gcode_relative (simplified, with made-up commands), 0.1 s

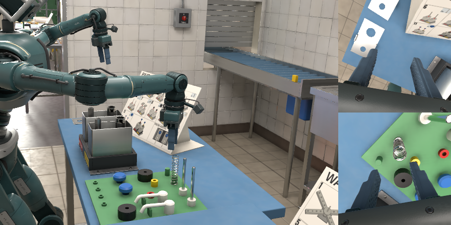R 574 -251 150, 0 0 -100, -36 -93 0, 46. L 370 410 317, 15 5 -99, 42 -91 1, 53. Base. Camera 318 -1485 623, 18 94 -28, 98 -18 4

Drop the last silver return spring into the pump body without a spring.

T1 G91 G1 X2.7 Y-4.8 Z-1.8
